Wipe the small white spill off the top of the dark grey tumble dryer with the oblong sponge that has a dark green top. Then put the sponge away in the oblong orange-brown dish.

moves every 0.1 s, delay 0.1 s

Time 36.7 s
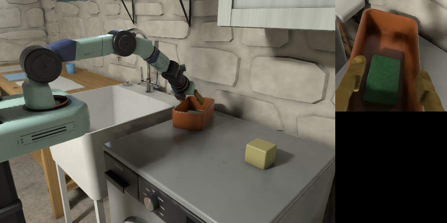C521 R528580507538567563587495452073e470517445

R489472482
R490479485
R494489491
R498497497
hold
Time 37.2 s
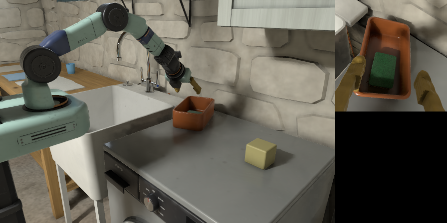C521 R524569500539567563587495452073e466500440

hold
hold
hold
hold
hold
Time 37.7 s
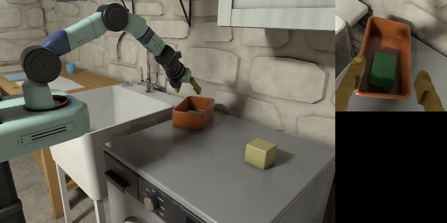C521 R524569500538568563588495452073e466500440

hold
hold
hold
hold
hold
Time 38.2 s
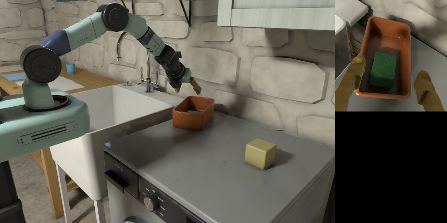C521 R524569500538568563588495452073e466500440

hold
hold
hold
hold
hold
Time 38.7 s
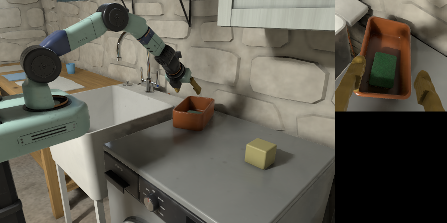C521 R524569500538568563588495452073e466500440

done
